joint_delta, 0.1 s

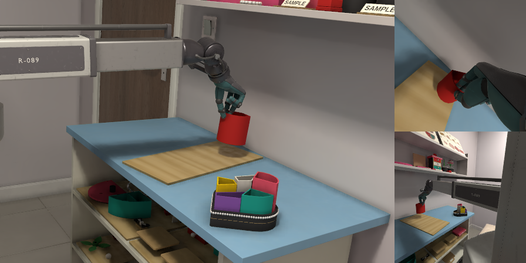R joints -32 93 220 11 -57 -17, 706 466 154, -1 1 -100, 69 73 1, 0, tips 15 42 121, 23 56 121, 7 55 122, -8 28 64, -17 31 56. Torso joints 615. Base. Camera 691 -989 490, -4 96 -27, 99 7 8

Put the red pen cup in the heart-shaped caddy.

R500506475367506714501t501515494i500493498m499492497r500500499l500500500 B500500500
